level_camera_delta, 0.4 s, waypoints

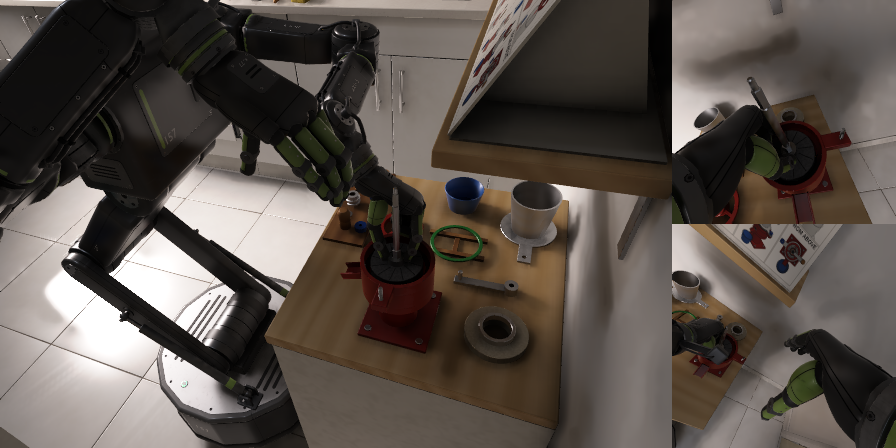R -76 294 403, 0 100 0, 93 0 -37, 96, tips 15 -12 123, 21 106 124, 4 106 125, -13 107 122, -28 104 102. L 44 532 497, -4 93 -37, -98 3 18, 10, tips 15 -27 124, 15 -60 125, 7 -45 62, -10 -43 56, -22 -42 51. Base. Camera 686, -7 68 73, 99 10 0

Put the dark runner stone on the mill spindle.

R499500500 L500510501500500500504t501503500i500497500m500500501r500500500l501501500 B500500500
